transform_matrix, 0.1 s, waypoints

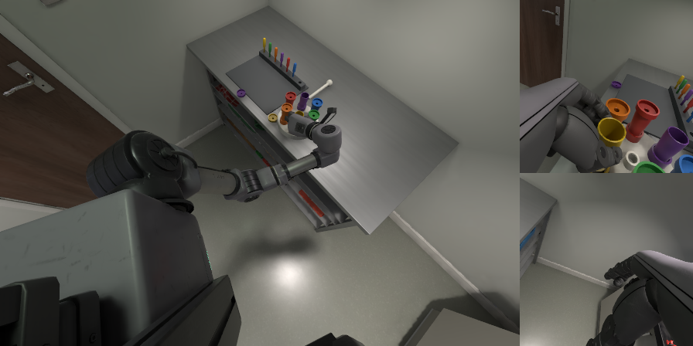R 486 -386 1225, 0 0 -100, 100 0 0, 96, tips 15 -12 123, 26 105 124, 5 106 125, -16 106 122, -40 102 103. L 513 454 998, 45 61 -65, 81 -59 0, 30, tips 15 -24 124, 22 -68 125, 5 -69 125, -12 -43 56, -28 -40 50. Base. Head 69 69. Camera 180 52 1613, 13 34 -93, 93 -36 0
right matrix: 0.000 1.000 0.000 0.486 1.000 0.000 0.000 -0.386 0.000 0.000 -1.000 1.225; gripper: 0.096; thumb: 0.015 -0.012 0.123; index: 0.026 0.105 0.124; middle: 0.005 0.106 0.125; ring: -0.016 0.106 0.122; little: -0.040 0.102 0.103
left matrix: 0.385 0.808 0.446 0.513 0.529 -0.589 0.611 0.454 0.756 0.000 -0.654 0.998; gripper: 0.030; thumb: 0.015 -0.024 0.124; index: 0.022 -0.068 0.125; middle: 0.005 -0.069 0.125; ring: -0.012 -0.043 0.056; little: -0.028 -0.040 0.050
base: 0.000 0.000 0.000
head: 1.199 1.199

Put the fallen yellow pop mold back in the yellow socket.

right matrix: 0.000 1.000 0.000 0.486 1.000 0.000 0.000 -0.386 0.000 0.000 -1.000 1.224
left matrix: 0.384 0.808 0.447 0.513 0.524 -0.590 0.614 0.454 0.760 -0.002 -0.650 0.992; gripper: 0.015; thumb: 0.017 -0.042 0.119; index: 0.022 -0.060 0.123; middle: 0.005 -0.060 0.122; ring: -0.012 -0.042 0.056; little: -0.027 -0.040 0.051
head: 1.189 1.198
